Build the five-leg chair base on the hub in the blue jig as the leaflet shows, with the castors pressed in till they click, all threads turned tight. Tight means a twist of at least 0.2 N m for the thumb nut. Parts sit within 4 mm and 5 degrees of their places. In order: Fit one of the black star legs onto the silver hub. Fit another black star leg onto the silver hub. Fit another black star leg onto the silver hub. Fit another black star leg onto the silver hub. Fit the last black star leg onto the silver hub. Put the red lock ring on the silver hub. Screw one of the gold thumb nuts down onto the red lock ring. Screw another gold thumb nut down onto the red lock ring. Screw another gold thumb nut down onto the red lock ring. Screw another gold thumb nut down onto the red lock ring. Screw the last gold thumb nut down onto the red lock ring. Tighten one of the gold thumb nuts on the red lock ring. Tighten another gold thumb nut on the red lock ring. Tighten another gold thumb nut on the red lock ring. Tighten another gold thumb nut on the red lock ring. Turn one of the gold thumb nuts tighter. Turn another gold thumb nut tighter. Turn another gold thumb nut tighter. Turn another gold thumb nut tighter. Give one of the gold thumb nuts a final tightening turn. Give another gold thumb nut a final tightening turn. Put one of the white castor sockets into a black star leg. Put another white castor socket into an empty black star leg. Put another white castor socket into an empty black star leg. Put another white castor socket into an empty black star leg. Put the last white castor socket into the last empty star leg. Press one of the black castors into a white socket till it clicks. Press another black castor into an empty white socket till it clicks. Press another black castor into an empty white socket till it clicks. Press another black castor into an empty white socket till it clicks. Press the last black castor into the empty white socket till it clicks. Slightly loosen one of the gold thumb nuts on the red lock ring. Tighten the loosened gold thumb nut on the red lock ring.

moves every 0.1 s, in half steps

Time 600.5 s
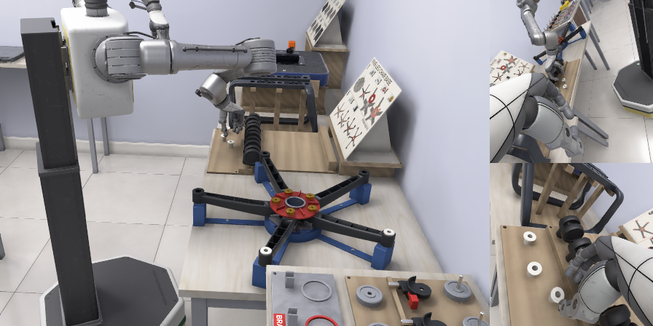C527 R494683684500600500573500568037t514524634i526577635m507577635r489543571e514587602 L411625779500600500447500585004t517464622i519434624m507453580r489457571e335551752

R499500497
R501514498
R499530497
R499534497
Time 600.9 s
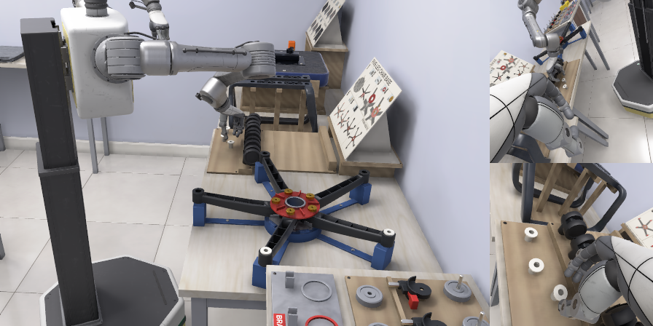C527 R494687684500600500573500568037t514524634i526577635m507577635r489543571e514590602 L411625779500600500447500585004t517464622i519434624m507453580r489457571e335551752

R499530497
R499526497
R497522496
hold
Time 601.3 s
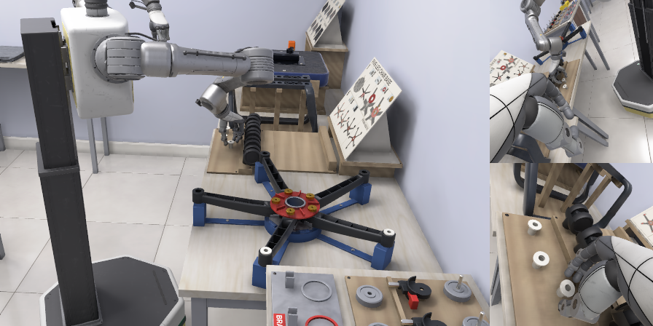C527 R494693684500600500573500568037t514524634i526577635m507577635r489543571e513594603 L411625779500600500447500585004t517464622i519434624m507453580r489457571e335551752

R499502497
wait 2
Rt500501500i500499500m500499500
Rt501504500i500495500m500496500
Rm500496500
Ri500495500m500496500
